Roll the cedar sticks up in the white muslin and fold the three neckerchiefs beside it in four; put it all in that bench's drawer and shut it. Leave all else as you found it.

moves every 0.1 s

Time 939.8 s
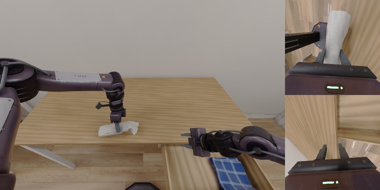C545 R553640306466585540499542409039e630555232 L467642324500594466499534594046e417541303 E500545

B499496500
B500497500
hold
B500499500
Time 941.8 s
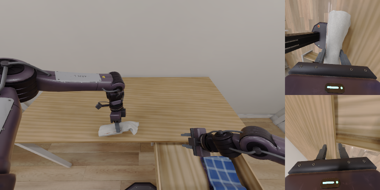C545 R553640306466585540499542409039e631555232 L467642324500594466499534594046e417541303 E500545

B499492500
B499493500
B499494500
B499496500
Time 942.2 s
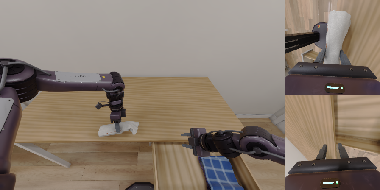C545 R553640306466585540499542409039e630555232 L467642324500594466499534594046e417541303 E500545

B499497500
hold
B500499500
B500499500
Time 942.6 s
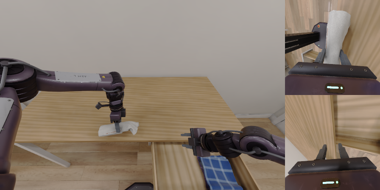C545 R553640306466585540499542409039e631555232 L467642324500594466499534594046e417541303 E500545

B499498500
B499497500
B499495500
B499494500
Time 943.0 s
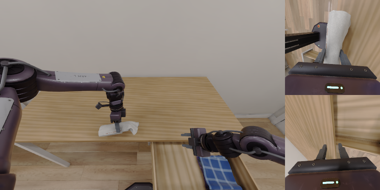C545 R553640306466585540499542409039e631555232 L467642324500594466499534594046e418541303 E500545

B499493500
B499492500
B498491500
B498491500
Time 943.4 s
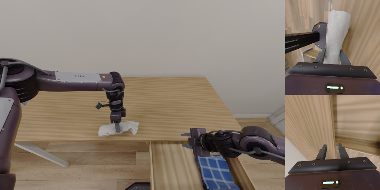C545 R553640306466585540499542409039e631555232 L467642324500594466499534594046e418541303 E500545

B498491500
B498490500
B498490500
B498490500
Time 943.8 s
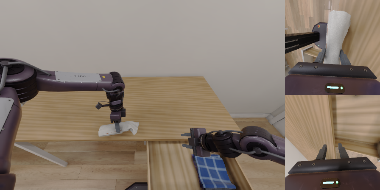C545 R553640306466585540499542409039e631555232 L467642324500594466499534594046e417541303 E500545

B498490500
B498491500
B499492500
B499493500
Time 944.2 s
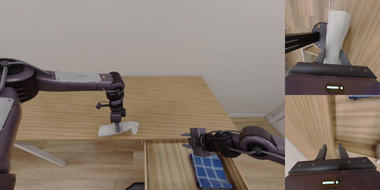C545 R553640306466585540499542409039e630555232 L467642324500594466499534594046e417541303 E500545

B499493500
B499494500
B499496500
B499498500
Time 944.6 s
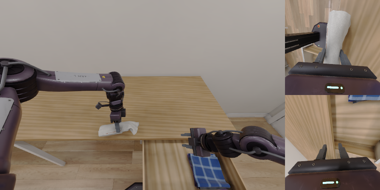C545 R553640306466585540499542409039e630555232 L467642324500594466499534594046e417541303 E500545

hold
B500499500
B500498500
B500497500
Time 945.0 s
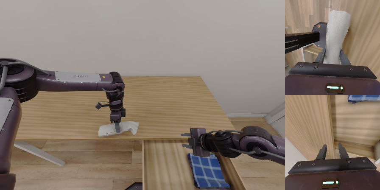C545 R553640306466585540499542409039e631555232 L467642324500594466499534594046e418541303 E500545

B499496500
B499495500
B499494500
B499493500
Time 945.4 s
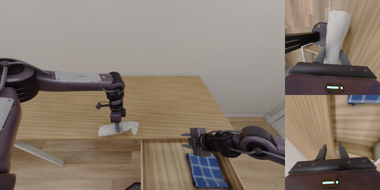C545 R553640306466585540499542409039e631555232 L467642324500594466499534594046e418541303 E500545

B498492500
B498491500
B498490500
B498490501
